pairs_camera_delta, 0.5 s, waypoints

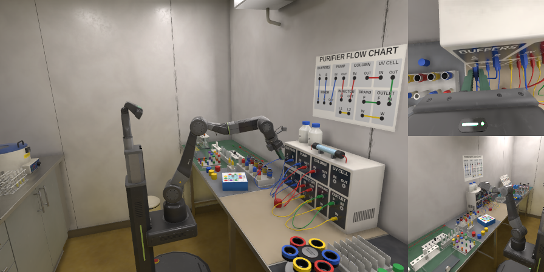R 449 122 1388, 51 80 33, 26 22 -94, 13. Base. Camera 683, -4 -97 -23

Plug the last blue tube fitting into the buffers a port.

position x=+17 y=-2 z=+5 rotation rx=-0.1 ry=+0.0 rz=-0.3 grip=-13 | base forward=+0 left=+0 turn_left=+0.0
